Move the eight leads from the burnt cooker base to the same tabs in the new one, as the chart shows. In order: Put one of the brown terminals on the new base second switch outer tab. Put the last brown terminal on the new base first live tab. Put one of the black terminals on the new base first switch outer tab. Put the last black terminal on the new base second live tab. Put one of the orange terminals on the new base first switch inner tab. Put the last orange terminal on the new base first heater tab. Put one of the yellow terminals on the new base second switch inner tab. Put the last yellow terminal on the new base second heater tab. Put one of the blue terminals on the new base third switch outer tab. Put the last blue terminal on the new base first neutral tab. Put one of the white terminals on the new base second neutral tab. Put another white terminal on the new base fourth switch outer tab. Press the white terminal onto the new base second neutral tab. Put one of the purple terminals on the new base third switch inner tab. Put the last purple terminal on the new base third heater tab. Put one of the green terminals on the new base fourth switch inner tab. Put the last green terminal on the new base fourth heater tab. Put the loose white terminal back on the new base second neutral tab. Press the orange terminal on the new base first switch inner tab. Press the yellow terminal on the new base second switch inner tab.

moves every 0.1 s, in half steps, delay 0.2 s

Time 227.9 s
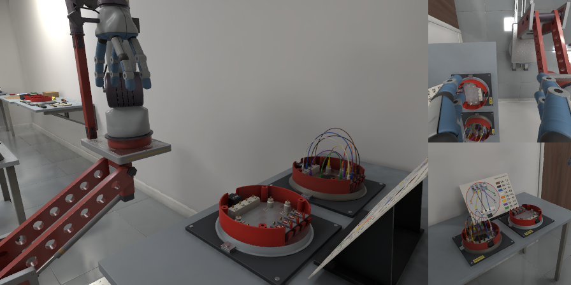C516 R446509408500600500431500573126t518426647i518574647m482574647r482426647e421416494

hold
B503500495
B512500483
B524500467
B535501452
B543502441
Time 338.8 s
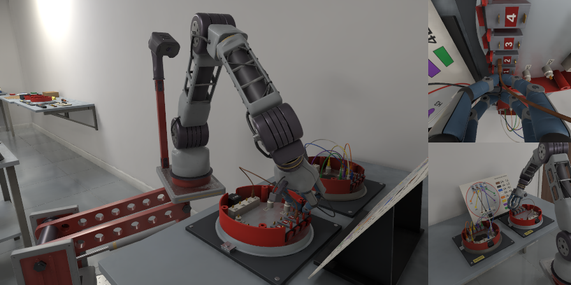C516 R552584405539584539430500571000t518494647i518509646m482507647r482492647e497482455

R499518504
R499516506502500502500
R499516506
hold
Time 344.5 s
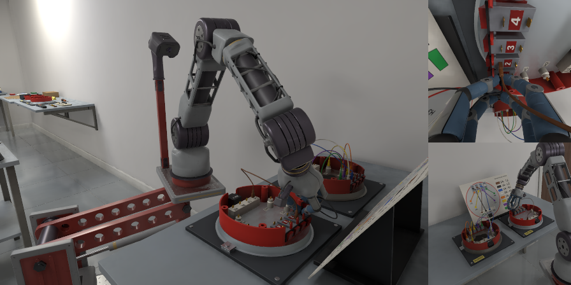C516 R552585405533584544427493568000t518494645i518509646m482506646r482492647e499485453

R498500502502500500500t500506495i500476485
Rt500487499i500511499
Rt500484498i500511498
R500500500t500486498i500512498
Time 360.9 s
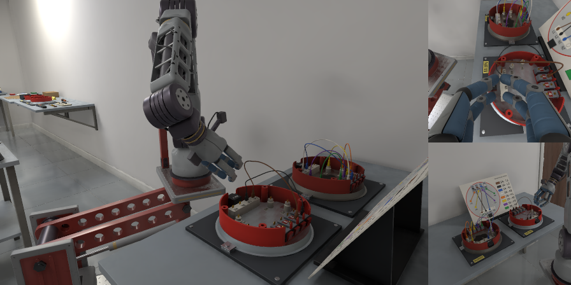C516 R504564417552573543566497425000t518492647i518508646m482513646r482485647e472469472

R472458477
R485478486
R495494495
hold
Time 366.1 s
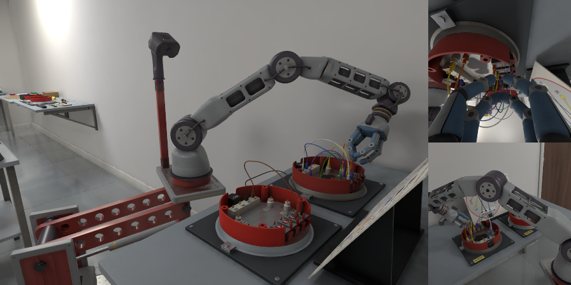C516 R613578469443574464552499415011t518487646i518513646m482506645r482497645e559505504

R487522506500484500500
R488522500500480500500
R489520494500480500500
R490516492500486500500
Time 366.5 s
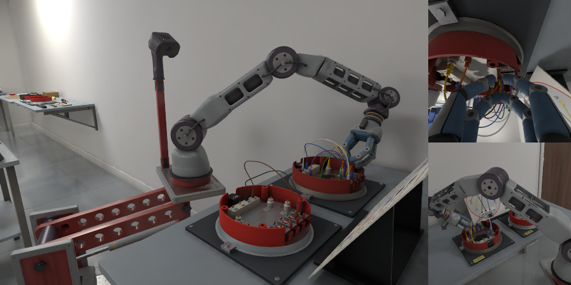C516 R611582470448574457563499422011t518487646i518513646m482506645r482497645e556500507

R495512493500492500500
R497508496
hold
Ri500501501
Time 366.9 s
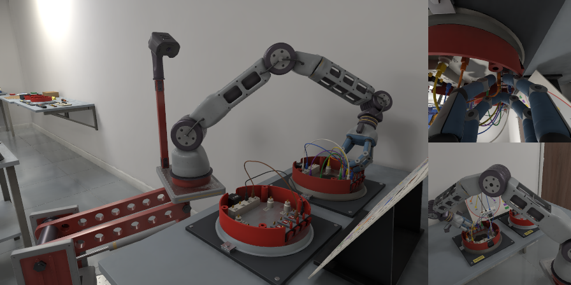C516 R609584468451574453568499427010t518486646i518513646m482506645r482497645e555498507

hold
Ri500501502
R500504498
R497506496
hold
Ri500503499
hold
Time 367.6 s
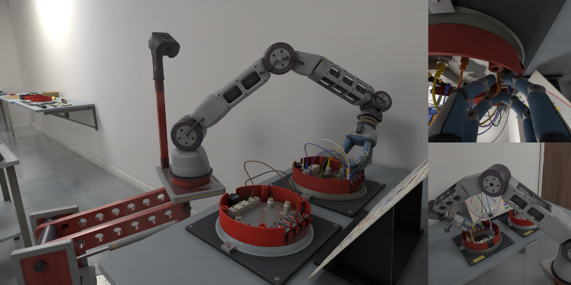C516 R609585468451574453568499427010t518486646i518512647m482506645r482497645e554498507

Ri500504498
Rt500506500
Ri500496501
Ri500492500
Rt501503500i500492501
Rt501504499i500492500
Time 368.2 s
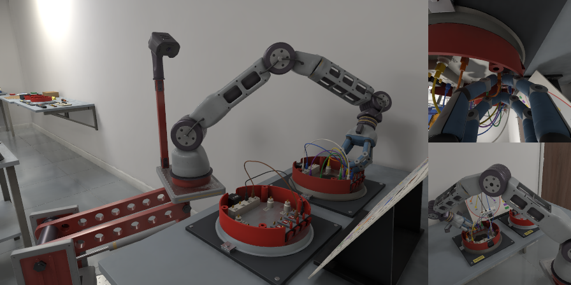C516 R609585468451574453568499427004t518490647i518510646m482506645r482497645e555498507

Rt501506498i500492500
Rt501508497
Rt501509496
Rt500511496i500493497
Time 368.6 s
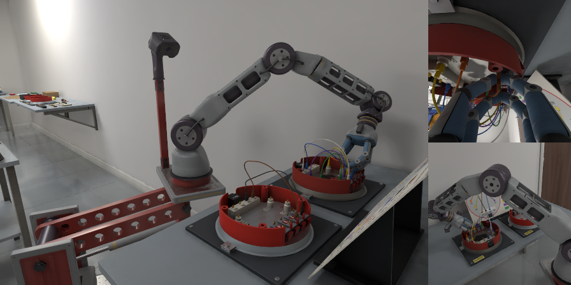C516 R609585468451574453568499427001t519490647i518508648m482506645r482497645e555498507

Rt499512494i500495496
hold
R500506498
hold
Rt500499500i500499500m500475486r500524486
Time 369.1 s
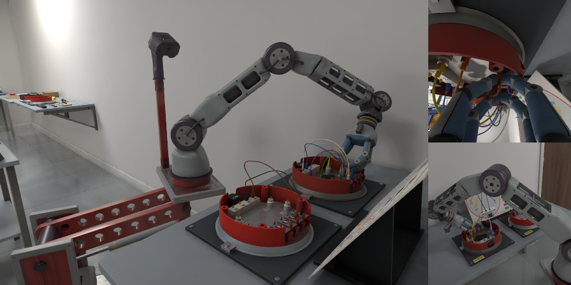C516 R609585468451574453568499427001t518492647i518509647m482506645r482497645e555498507

Rm500498502r500502502
hold
Rm500496501r500503501
Rm500492499r500504500
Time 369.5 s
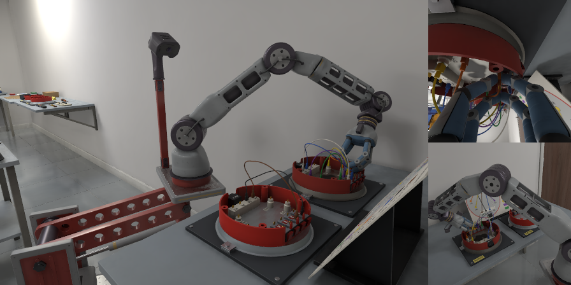C516 R609585468451574453568499427003t518490647i518509647m482508647r482496647e555498507

Rt500516492i500478489m500475486r500522487
Rt500531481i500458470m500456465r500542466
Rt500542467i500448447m500446441r500552442
Rm500447443r500552444
Rt500540468i500449449
Rr500551445
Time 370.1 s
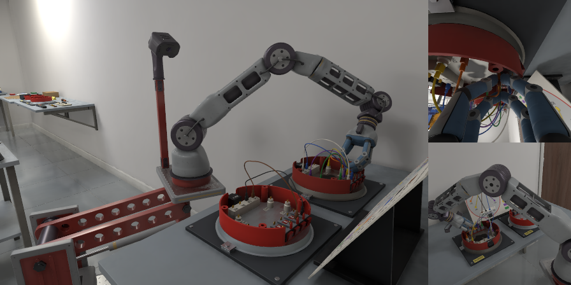C516 R609585468451574453568499427000t518493646i518507646m482506647r482497646e555498507

hold
hold
Rm500471481r500528481
Rm500502499r500495500
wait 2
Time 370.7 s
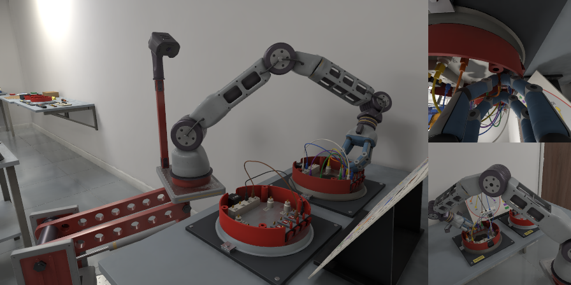C516 R609585468451574453568499427000t518493646i518507646m482507648r482497646e555498507

Rr500497501
Rt501539468
hold
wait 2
R500500500
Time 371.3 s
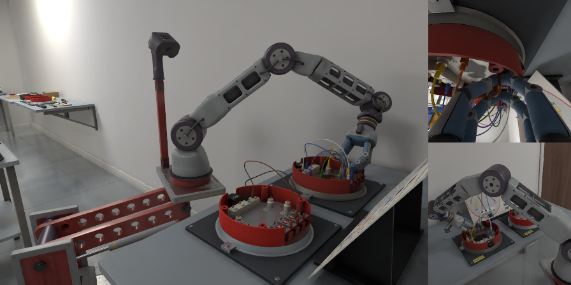C516 R609585468451574453568499427000t518493646i518507646m482509647r482495645e555498507

R500496500
R502494502
R502490502
R502488502
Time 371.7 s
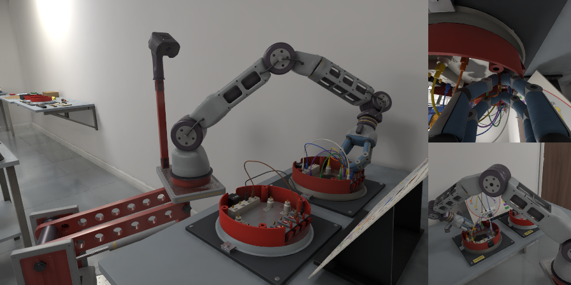C516 R609585468451574453568499427000t519493645i518507646m482509647r482494645e555498507

R502486502
R502484502
R502482502
R502484500
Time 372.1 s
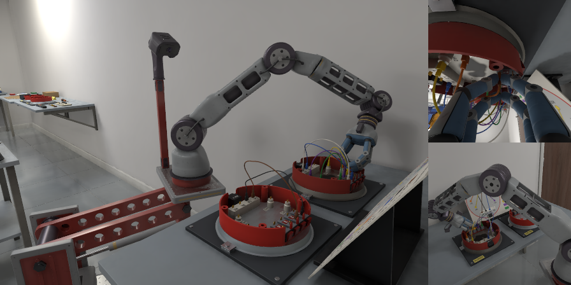C516 R609584468451573453568499427000t520493645i518507646m482509647r482493646e554498507

R500488498
R498492500
hold
R500500500
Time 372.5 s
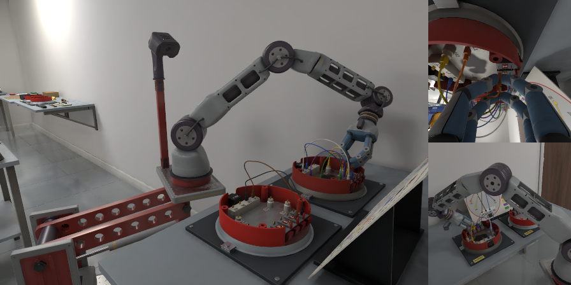C516 R609580468451574454568499427000t519493645i518508646m482508647r482492647e553496508

hold
R500498500
R500480500504500497500
R500462498507500493500
R498450498512500486500
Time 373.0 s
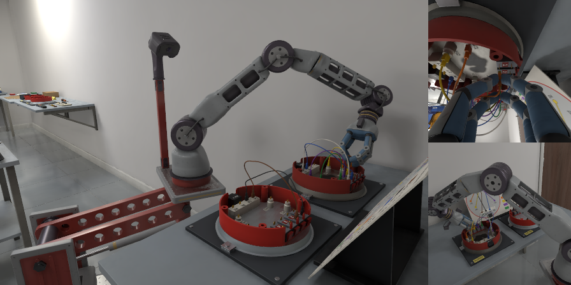C516 R609578468452575454568499427000t519493645i518508646m482508647r482492647e552495507

R498450498517500481500
R496454499523500478500
R496460501526500475500
R497462505526500473500
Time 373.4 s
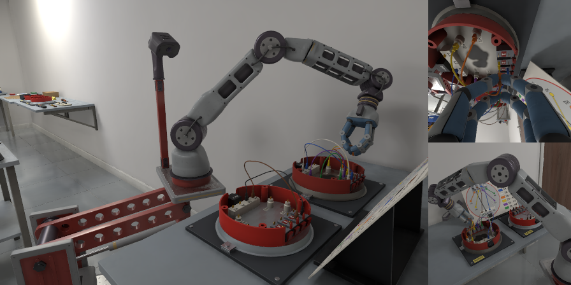C516 R609568468462585464568499427000t519493645i518508646m482508647r482492647e543487505

R499466508525500471500
R498472514526500473500
R499476520526500473500
R501482526526500473500
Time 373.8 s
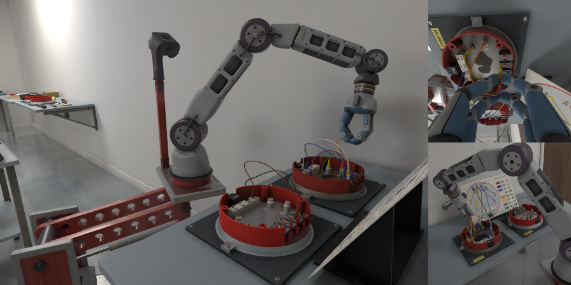C516 R609561471481597482568500427000t519493645i518508646m482508647r482492647e532478503

R501488528526502473500
R501500528526502473500
R501508528525500471500
R501516526525500471500
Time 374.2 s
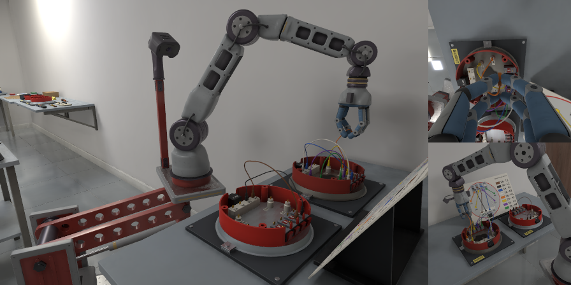C516 R610559477501600501567500426000t519493645i518508646m482508647r482492647e522472503

R500522522526500473500
R499528516526498473500
R498532511526498473500
R497536505526500473500
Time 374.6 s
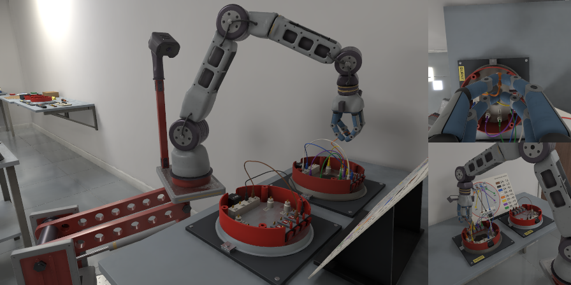C516 R611564483521596520568501427000t519493645i518508646m482508647r482492647e515469501

R498538500526502473500
R498542498522500476500
R498546498517500481500
R498544500510500488500
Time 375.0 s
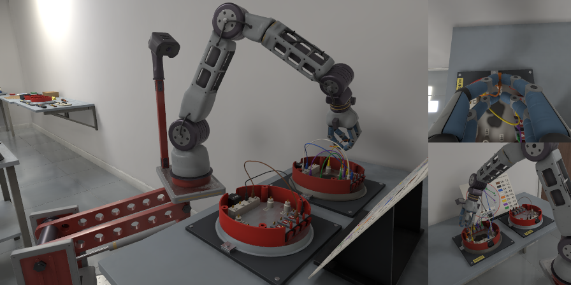C516 R611572484539585537568501427000t519494645i518508646m482508647r482492647e514469497

R498538500505500495500
R500522500
hold
hold
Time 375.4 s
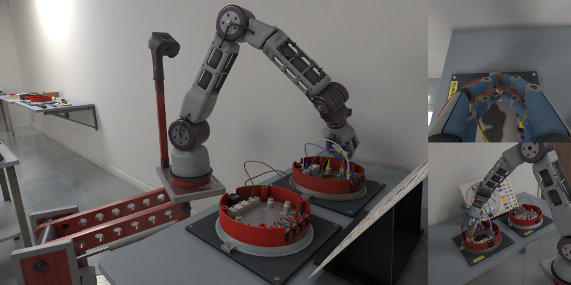C516 R610579484543580541568501427000t519494645i518508646m482508647r482492647e517471493

hold
hold
Rm500503500r500495500
hold
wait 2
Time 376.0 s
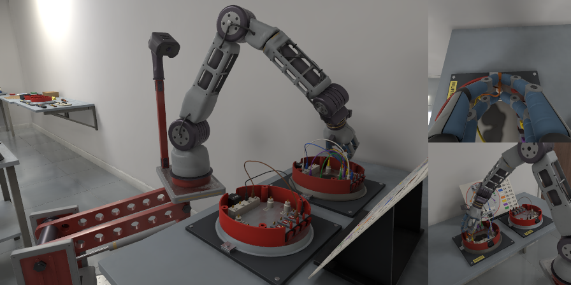C516 R610579484543580541568501427000t519494645i518508646m482509646r482490647e517471493

hold
hold
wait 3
R502508502
R503516504
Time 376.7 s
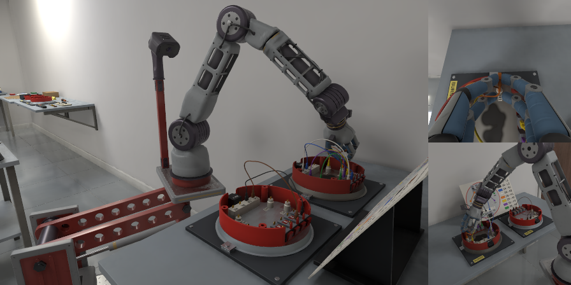C516 R610579484543580541568501427000t519494645i518508646m482511647r482488647e517471493

R505522507
R508522509
R508522509
R508518509
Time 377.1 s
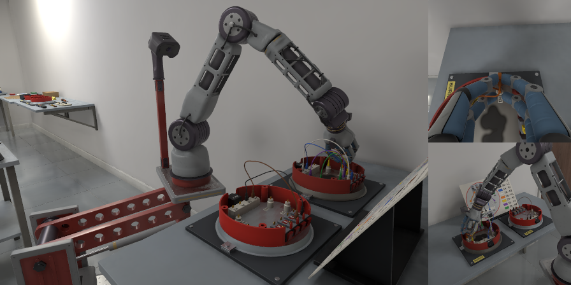C516 R612583485543580541568501427000t519494645i518508646m482511647r482487647e519473493

R509512507
R507508505
R505506503
Rm500502501
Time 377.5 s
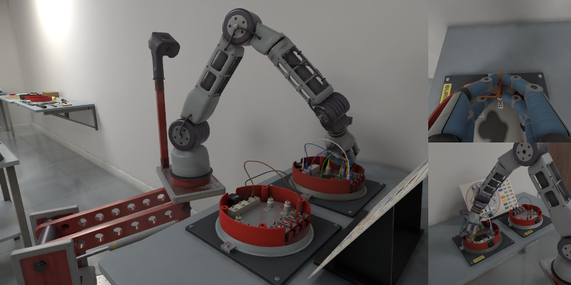C516 R613586486543580541568501427000t519494645i518508646m482510646r482487647e522474493

Rm500504502
R502502502m500506502
Rm500502502r500505500
Rm500500502
Rm500498502
Rm500496501
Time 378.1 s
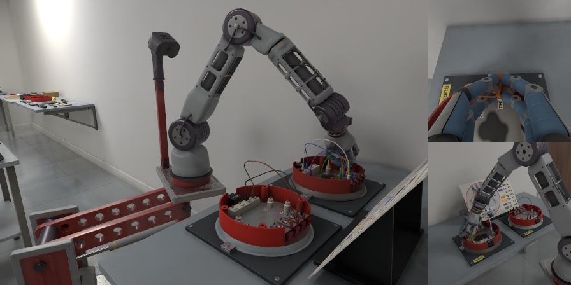C516 R613586487543580541568501427000t519494645i518508646m482510647r482489647e522474493

Rm500494499r500504499
Rm500493496r500506498
hold
hold
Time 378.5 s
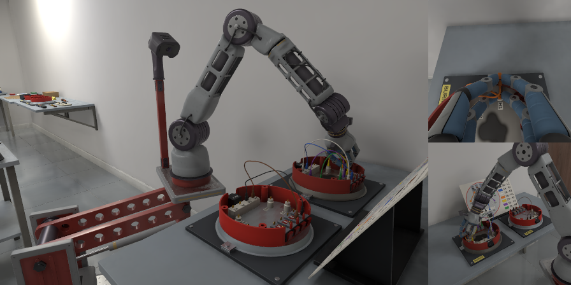C516 R613586487543580541568501427000t519494645i518508646m482509648r482490647e522474493

hold
Rm500499498r500503499
Rm500498497r500504498
Rm500497496r500505498
Rm500496496r500506497
Rt499527482i500455463m500491496r500510496
Rt499517491i500471483m500471484r500530483
Rt499529480i500456465m500456466r500544465
